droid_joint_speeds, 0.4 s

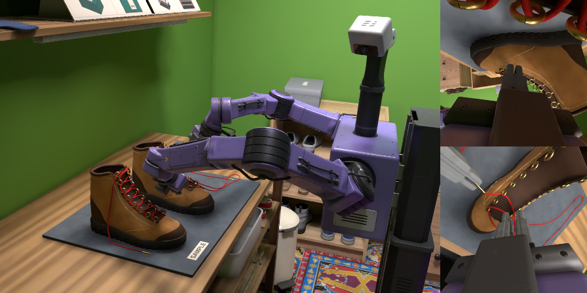R joints 105 4 92 79 -68 -107 52, 551 83 150, 45 2 -89, 76 -54 37, 12. L joints 137 44 29 94 10 -58 89, 559 178 107, 12 -72 -68, 95 -10 28, 3. Torso joints 601. Base. Camera 58 1267 671, 30 -89 -34, -94 -33 4

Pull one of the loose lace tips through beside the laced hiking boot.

[-0.01, 0.65, 0.05, 0.71, -0.33, 0.61, 1.46, 0.87, 0.56, -0.30, -0.55, 0.51, -0.09, 0.22, 0.85, 1.00, 0.000, 0.000, 0.000, 0.000]
